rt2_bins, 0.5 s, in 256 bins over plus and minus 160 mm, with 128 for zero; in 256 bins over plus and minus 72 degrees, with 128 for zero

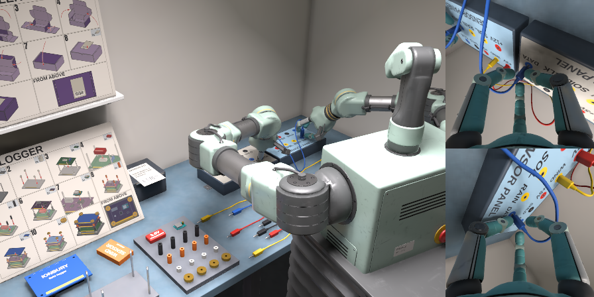R 726 -275 79, 70 17 -69, 65 26 72, 26, tips 0 -22 147, 18 10 147, -18 10 147. L 680 -69 83, 61 -32 -73, -59 43 -68, 20, tips 0 18 146, 16 -9 146, -16 -9 146. Base. Camera -603 701 910, 78 -38 -49, -44 -90 0

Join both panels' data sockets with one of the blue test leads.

0 128 128 133 130 130 128 225 128 131 129 130 130 130 126 130 129 128 129 133 127 129 128 240 128 124 129 125 130 130 131 130 129 128 128 128
